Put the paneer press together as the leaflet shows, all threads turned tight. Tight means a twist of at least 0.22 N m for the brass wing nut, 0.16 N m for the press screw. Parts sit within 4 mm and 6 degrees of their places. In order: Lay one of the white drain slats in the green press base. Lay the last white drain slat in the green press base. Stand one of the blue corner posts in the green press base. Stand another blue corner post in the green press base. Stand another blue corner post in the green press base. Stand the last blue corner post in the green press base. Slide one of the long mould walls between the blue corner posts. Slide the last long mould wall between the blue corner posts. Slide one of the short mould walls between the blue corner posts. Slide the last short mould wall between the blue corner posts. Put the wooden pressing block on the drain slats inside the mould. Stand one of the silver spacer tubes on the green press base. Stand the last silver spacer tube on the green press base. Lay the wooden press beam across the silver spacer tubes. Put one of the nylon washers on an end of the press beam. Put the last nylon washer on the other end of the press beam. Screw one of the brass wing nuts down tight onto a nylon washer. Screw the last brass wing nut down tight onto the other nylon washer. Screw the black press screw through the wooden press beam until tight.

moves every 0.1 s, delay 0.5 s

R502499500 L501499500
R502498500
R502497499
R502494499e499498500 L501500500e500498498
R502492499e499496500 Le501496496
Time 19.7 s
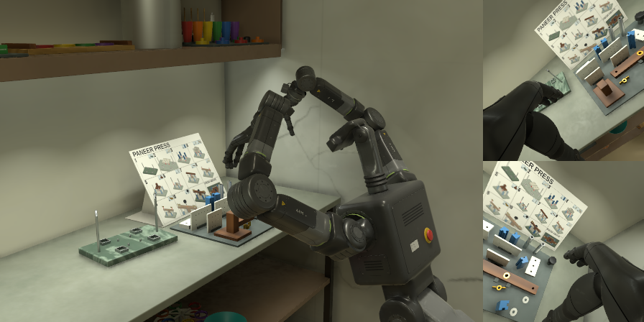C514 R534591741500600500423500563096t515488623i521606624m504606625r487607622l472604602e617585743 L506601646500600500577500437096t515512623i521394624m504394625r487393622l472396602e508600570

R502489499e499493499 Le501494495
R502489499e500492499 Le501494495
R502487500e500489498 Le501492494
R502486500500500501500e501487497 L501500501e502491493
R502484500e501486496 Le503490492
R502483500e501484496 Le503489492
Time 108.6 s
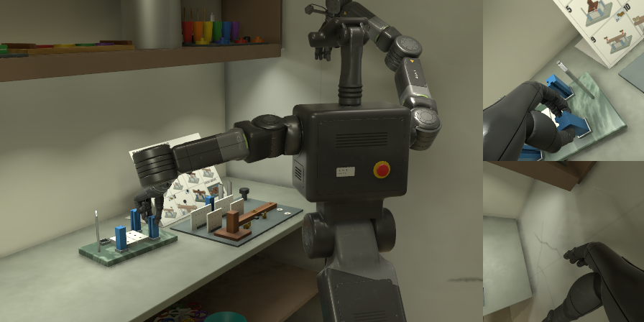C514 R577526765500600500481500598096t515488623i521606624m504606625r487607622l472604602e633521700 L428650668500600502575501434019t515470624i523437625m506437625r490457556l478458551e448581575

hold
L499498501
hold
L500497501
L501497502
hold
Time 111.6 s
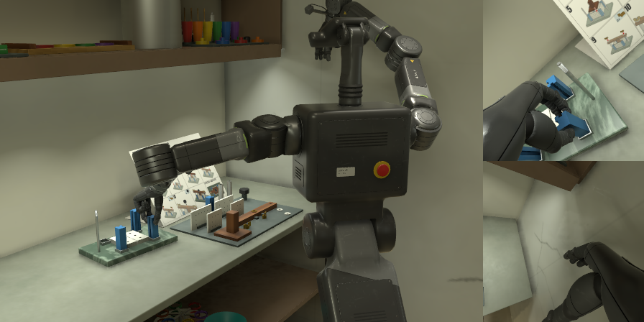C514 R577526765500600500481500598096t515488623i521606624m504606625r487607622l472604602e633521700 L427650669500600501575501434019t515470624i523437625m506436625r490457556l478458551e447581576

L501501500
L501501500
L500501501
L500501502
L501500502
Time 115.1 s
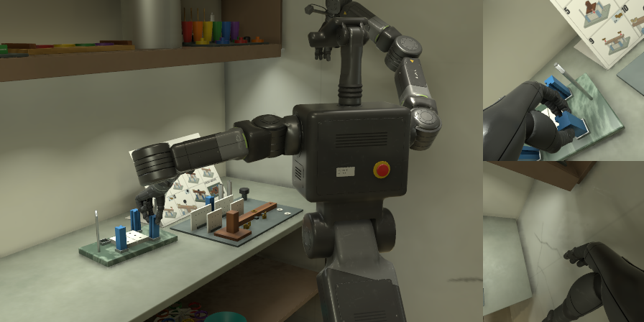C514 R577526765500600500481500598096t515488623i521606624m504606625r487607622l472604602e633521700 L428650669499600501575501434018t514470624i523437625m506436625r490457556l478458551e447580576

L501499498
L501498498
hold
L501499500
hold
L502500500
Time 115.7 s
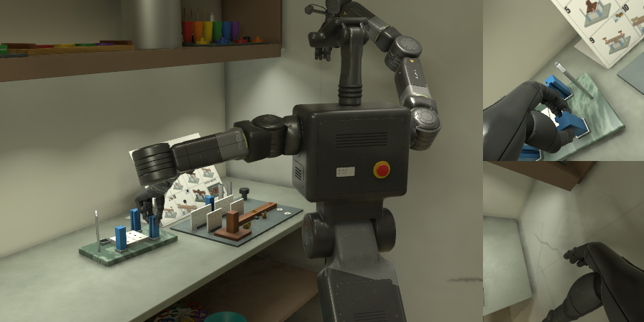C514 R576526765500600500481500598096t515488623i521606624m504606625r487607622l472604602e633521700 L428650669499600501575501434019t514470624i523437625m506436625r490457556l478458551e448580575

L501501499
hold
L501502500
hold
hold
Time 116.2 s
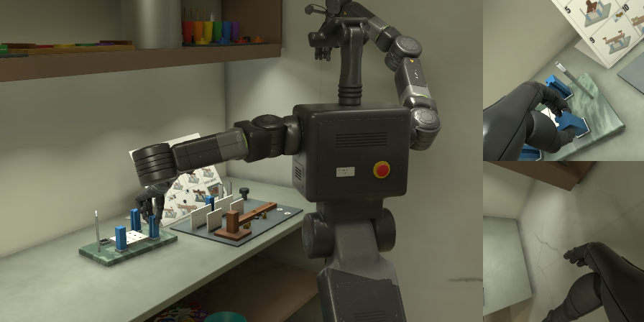C514 R577526765500600500481500598096t515488623i521606624m504606625r487607622l472604602e633521700 L428650669499600502575502434019t514470624i523437625m506436625r490457556l478458551e448580575

L501501499
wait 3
L501498500t502487496i499507498m500505498
Lt500498500i500501500m500501500
L501498500t500501500i500499500m500499500
Lt500501500i500498500m500499500
Lt500501500i500498500m500498500
Lt500502500i500498500m500497500
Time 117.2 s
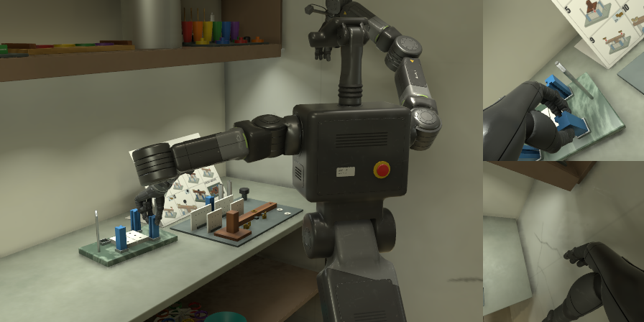C514 R577526765500600500481500598096t515488623i521606624m504606625r487607622l472604602e633521700 L428650669499600502575502434019t514470624i523437625m506436625r490457556l478458551e448580575

Lt501505500i500495500m500495500r500502502l501501502
Li500496500r500501504l500501503
Lr500503504l500501503
Lr500501505l501502505
L501495500r500500504l501501503
L501487500r500500504l500500503
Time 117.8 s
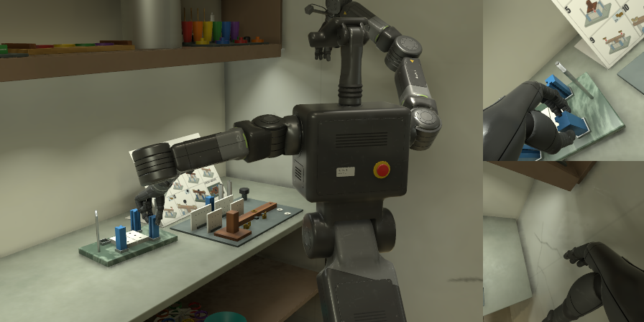C514 R577526765500600500481500598096t515488623i521606624m504606625r487607622l472604602e633521700 L428650669500600501575501434026t514474625i524433625m506433625r490457556l478458551e448580575

L502475501500501500500l500500502
L505463504499504500500r500500502
L510457512499509501500t500501500i500499500m500499500r500500502l501500501
L520459526498519503500l501500501e492495517
L529468538497527504500i500499500e487494529
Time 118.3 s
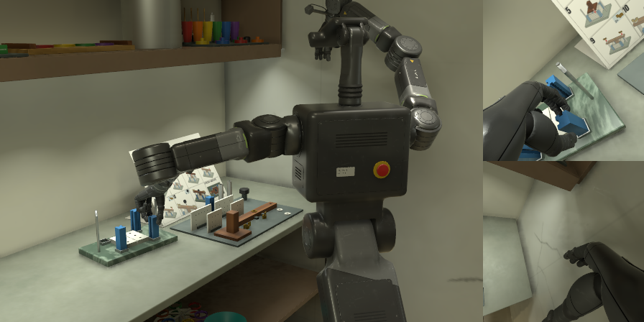C514 R577526765500600500481500598096t515488623i521606624m504606625r487607622l472604602e633521700 L428649669500600501575501434033t515477625i524430625m506429625r490459563l478460557e448580575

L534479545497532505500l500501501e485493539
L534489545497533505500
L534499544498533506500
L535503544499534506500
L535507543500533506500
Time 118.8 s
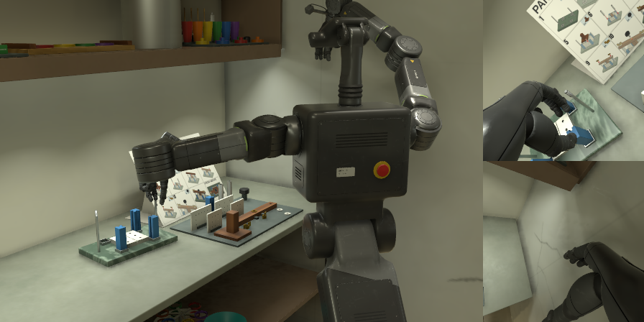C514 R577526765500600500481500598096t515488623i521606624m504606625r487607622l472604602e633521700 L433632675497600500562501422034t515478625i524429625m506428625r490460566l479460559e447578576

L534509543500533506500
L534512542501533506500
L533515542502533505500
L533518541502533505500
L532519540503531505500
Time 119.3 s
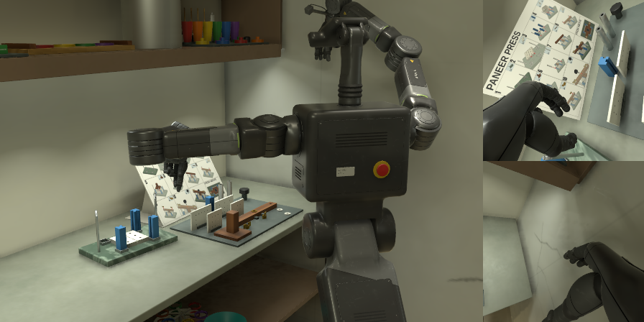C514 R576526765500600500481500598096t515488623i521606624m504606625r487607622l472604602e633521700 L447629698487599499511500401035t515478625i524429625m506428625r490460566l478461560e439573596

L528519535503527505500e509498546
L523518527503522503500e510501538
L516516518503516502500e508502527
L510513510502510501500e505505515
L505507504
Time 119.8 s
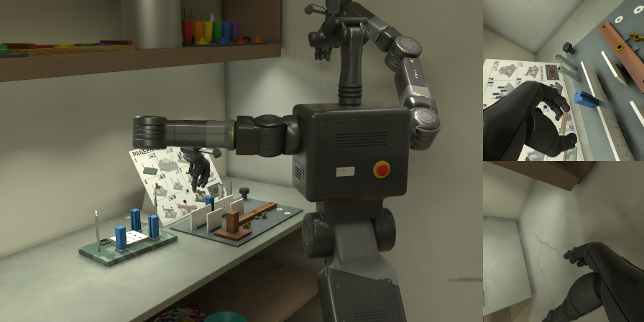C514 R576526765500600500481500598096t515488623i521606624m504606625r487607622l472604602e633521700 L462637720480598509456500410035t515478625i524429625m506428625r490460566l478461560e438569620

L502501501
hold
hold
hold
hold
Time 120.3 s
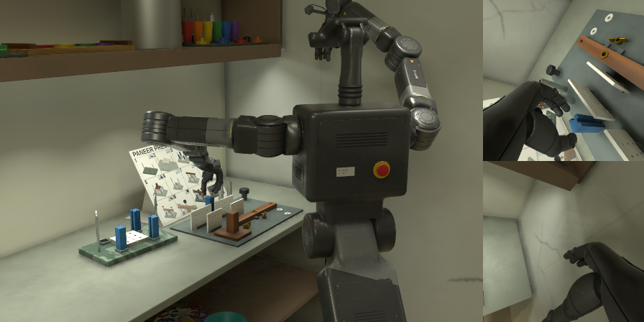C514 R577526766500600500481500598096t515488623i521606624m504606625r487607622l472604602e633521700 L470645732480596518432500427035t515478625i524429625m506428625r490460566l478461560e441569638

hold
L501498498
hold
L501498498
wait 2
L501507499500501500500
L501515499
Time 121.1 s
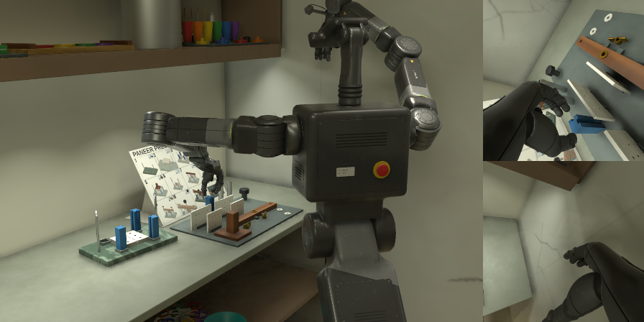C514 R576526765500600500481500598096t515488623i521606624m504606625r487607622l472604602e633521700 L470646732480596519432500427035t515478625i524429625m506428625r490460566l478461560e441570638

L501520498
L501516499t500496500i500502500m500503500
L501510499t500491500i500508500m500509500
L501504499t500487500i500511500m500512500
Lt500489500i500511500m500511500
Lt501494498i500500499m500501498r500500499
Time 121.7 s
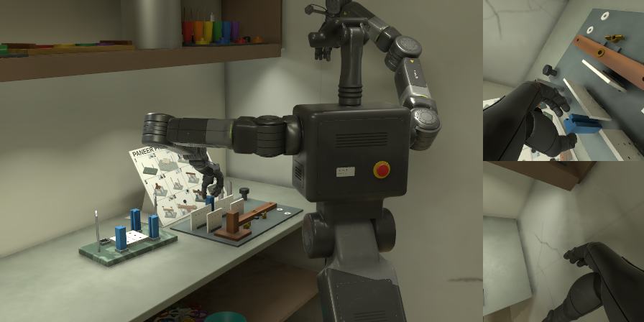C514 R577526765500600500481500598096t515488623i521606624m504606625r487607622l472604602e633521700 L470650732481596519431500427035t515478625i524429625m506428625r490460566l478461560e441571639

Lt502485494i499503497m500504496r500500497l501499498
Lt503477491i498506497m499508495
Lt502480493i498509497r500500497l501499497
L501493499i499511497m499511496r500500497
L500483498i499511497r500500497l500500498
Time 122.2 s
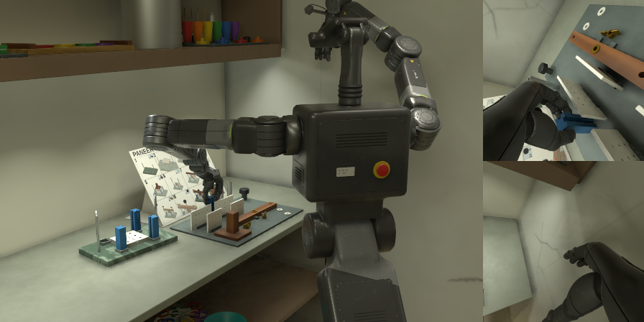C514 R577526765500600500481500598096t515488623i521606624m504606625r487607622l472604602e633521700 L470653732480596519431500427020t514472626i524437626m506437627r490460566l478461560e442573640

L495470495r500500497l500500498
L488459489
L478453481r500499497l500499498
L468450473e489491458
L459453467r500499497l500499498e490494453
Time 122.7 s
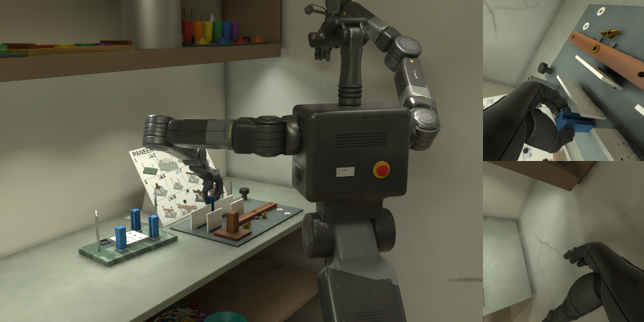C514 R576526766500600500481500598096t515488623i521606624m504606625r487607622l472604602e633521700 L470653731480596519431500427019t515469624i524435625m506435625r490460562l479460556e442573640

L455457464
L451462460
L449467459t501481494r500499499l500499499
L447472458500499501500
L446477457
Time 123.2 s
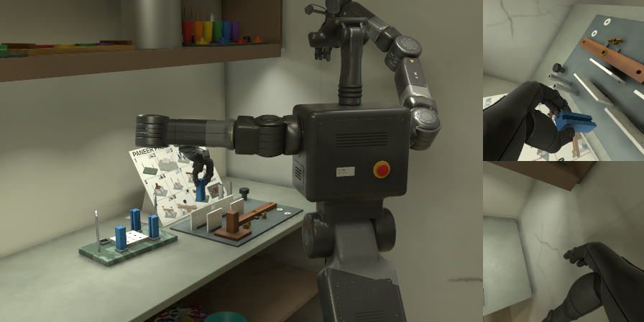C514 R576526765500600500481500598096t515488623i521606624m504606625r487607622l472604602e633521700 L460632723480596519432500427019t515469624i524435625m506436625r490459558l478459553e438569626

L445482456499499500500e505509470
L443486455e505510475
L443493455e505510480
L443500455e504507484
L444511456e503504489
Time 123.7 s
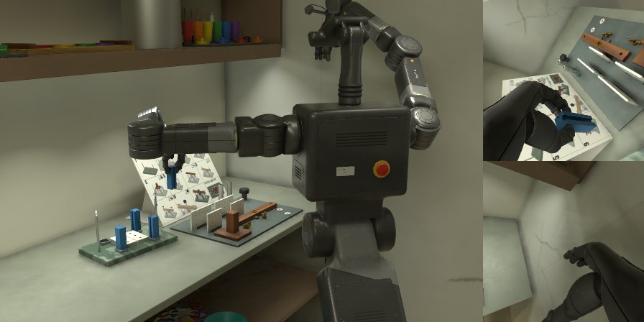C514 R576526765500600500481500598096t515488623i521606624m504606625r487607622l472604602e633521700 L437616703480596519432500427019t515469624i524435625m506436625r490458556l478458551e438570604

L447521458e502504495
L452534462500499501500
L460545469
L471552476
L482552485
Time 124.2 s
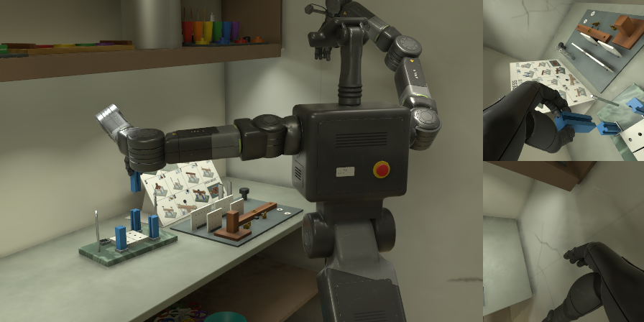C514 R576526765500600500481500598096t515488623i521606624m504606625r487607622l472604602e633521700 L410613679480596519432501427019t515469624i524435625m506436625r490458556l478458551e441574591

L491544492
L496534497
L499521499
L501509499
hold
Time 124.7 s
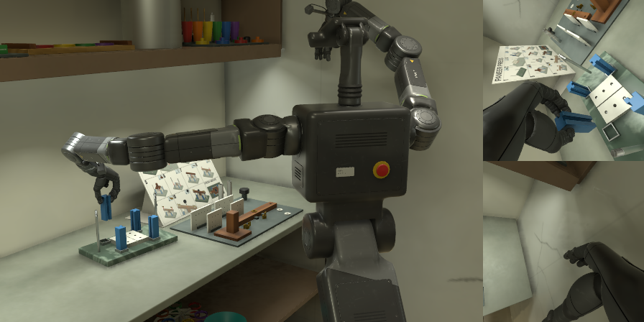C514 R576526765500600500481500598096t515488623i521606624m504606625r487607622l472604602e633521700 L390633663480596519433501426019t515469624i524435625m506436625r490458556l478458551e441575591

hold
hold
hold
hold
hold
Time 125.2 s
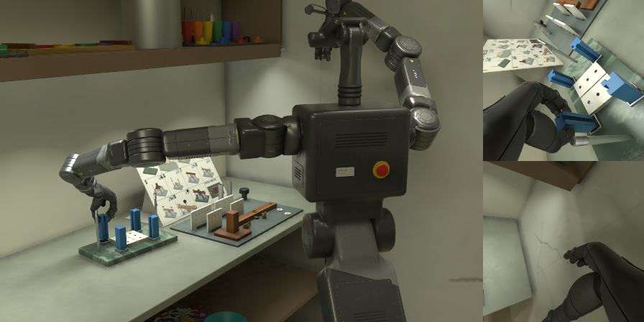C514 R577526765500600500481500598096t515488623i521606624m504606625r487607622l472604602e633521700 L388646661480596519433500426019t515469624i524435625m506436625r490458556l478458551e439574597

L502498500
hold
hold
hold
L501499499500501499500
L501500498500502499500
L501501498t500481493m500510496r500499500
L502501499
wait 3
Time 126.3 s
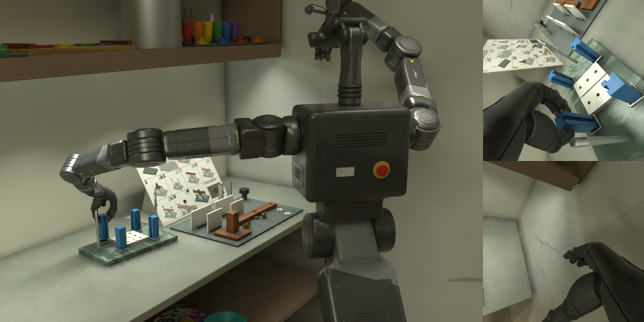C514 R577526765500600500481500598096t515488623i521606624m504606625r487607622l472604602e633521700 L388646661480596519433501426019t515469624i524435625m506436625r490458556l478458551e439574597

L502498500500499500500
L502498500500497499500
L502499499501497499500
hold
L502501499500499500500t503480493
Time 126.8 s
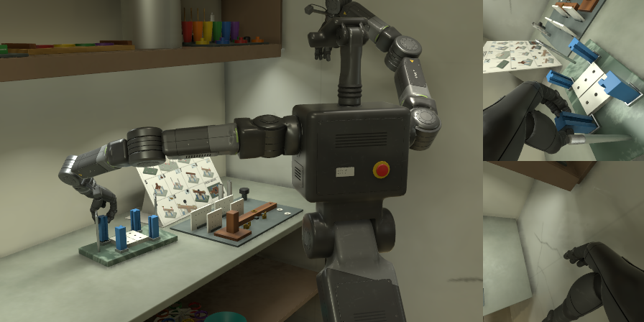C514 R576526765500600500481500598096t515488623i521606624m504606625r487607622l472604602e633521700 L388647661481596519432501427019t514469624i524436625m506436625r490457556l478458551e439574598

L502503500
L502504500
L502504500
L501504499
L501502499
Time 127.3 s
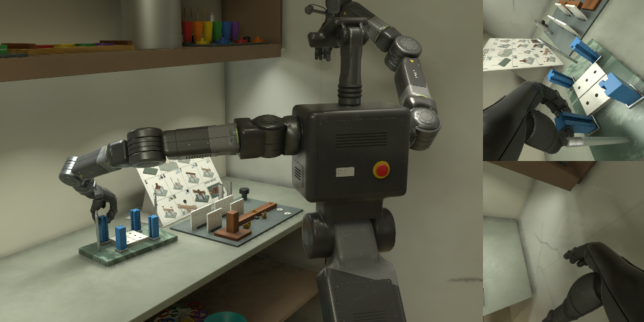C514 R577526765500600500481500598096t515488623i521606624m504606625r487607622l472604602e633521700 L388647661481596520434502425019t514469624i524436625m506436625r490457556l478458551e439574597

L501500499
hold
hold
Lt501489497i499505499m500506498
L502498500t500499500i500501500m500501500
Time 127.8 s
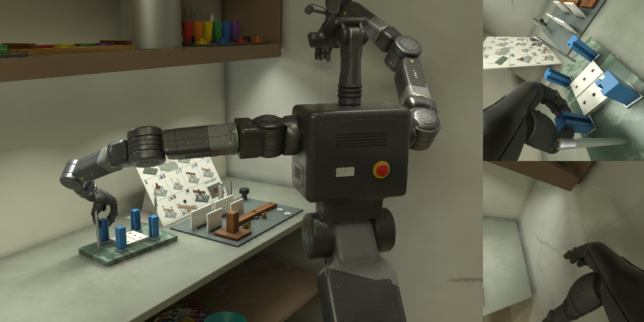C514 R577526765500600500481500598096t515488623i521606624m504606625r487607622l472604602e633521700 L389650661481596519434502425018t514469624i524436625m506436625r490457556l478458551e439574598

Lt500501500i500499500m500499500
Lt500501500i500498500m500498500
Lt500501500i500498500m500498500
Lt500502500i500497500m500497500
Lt501505500i500496500m500496500r500502502l500501501
L502496499i500497500r500501504l501503503
L502489499r500503505l500501503
L502478500r500501506l501501505
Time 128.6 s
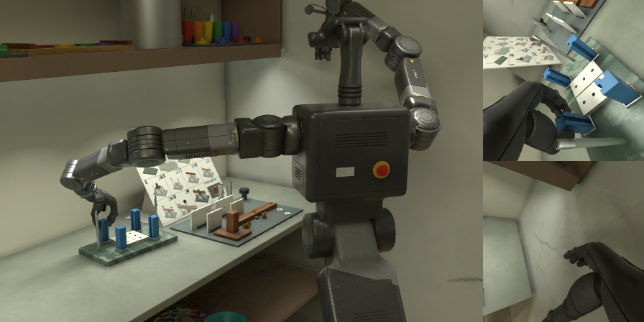C514 R577526765500600500481500598096t515488623i521606624m504606625r487607622l472604602e633521700 L389650661481596519434502425023t514472624i524434625m506434625r490457556l478458551e439574599

L504465502500499500500
L508456503500496499500r500499503l501501504
L523456511498487498500r500500502
L538461520497478497500t500498500i500501500m500502500r500500502
L549470527497471497500t500495500i500504500m500505500l500500501
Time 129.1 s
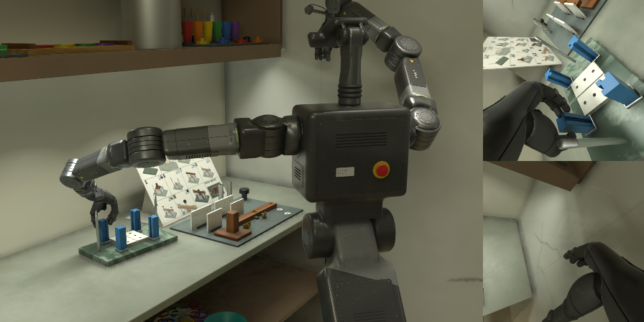C514 R576526765500600500481500598096t515488623i521606624m504606625r487607622l472604602e633521700 L389648661481596519434502425032t515477624i524430625m506430625r490460561l478460554e439574597

L552477530498467496500m500505500e506488478
Re500498499 L552485530498468495500t500496500i500504500m500505500e503482489
L551490529499469494500t500496500i500504500
L549496527499471495500t501497499i500501500m500502499
L548497527500471495500t501490497i499504499m500505498r500500498l500500498
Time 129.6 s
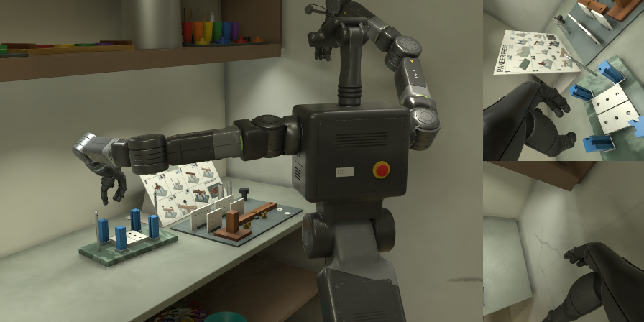C514 R577526765500600500481500598096t515488623i521606624m504606625r487607622l472604602e633521700 L398630666480597513451501413030t515476624i524430625m506431625r490460566l479461559e443575585

L548500527500470495500t500499500i500501500m500501500r499500500l501500500
L549502528501469494500t500495499i500504499m500503499r500500499l500500499
L551505529501468495500t499506502i501498501m500498501
L551509530502467495500t500501500i500499500m500500501r500500501l500500501
L553515530503466495500t500504501i500499501m500498501
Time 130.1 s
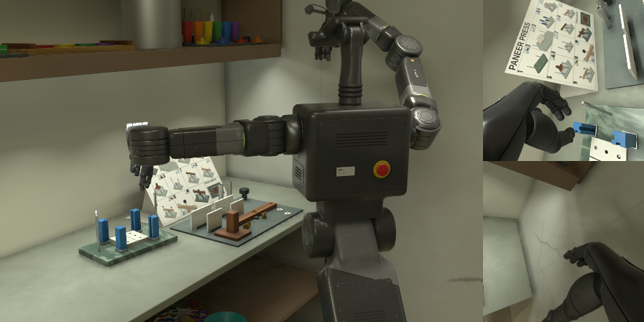C514 R577526765500600500481500598096t515488623i521606624m504606625r487607622l472604602e633521700 L421624681484599500500500400017t515469624i524436625m506437625r490459566l479461560e444569581

L551524529503467495500
L547531526503469496500
L537536520503476497500
L526536513502483498500e508515543
L514530506501491499500e506510525
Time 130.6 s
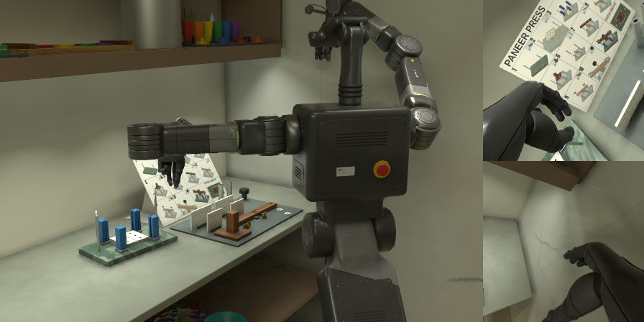C514 R577526765500600500481500598096t515488623i521606624m504606625r487607622l472604602e633521700 L445627696494600497550500414015t515468624i524437625m506438625r490460566l479461559e439570598

L507521502e504506514
L502511499
hold
hold
L501498499500499500500
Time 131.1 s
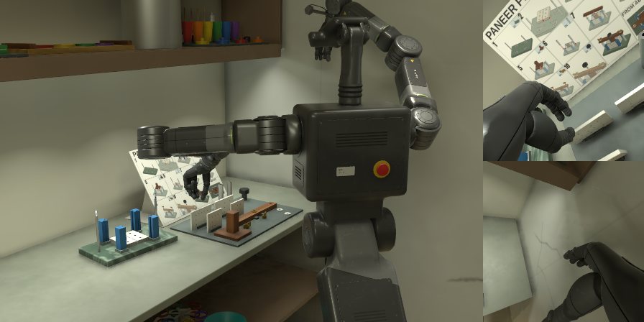C514 R577526766500600500481500598096t515488623i521606624m504606625r487607622l472604602e633521700 L463644707500600499581500441017t515469624i524437626m506437625r490460566l479461560e439577627

hold
hold
hold
hold
hold
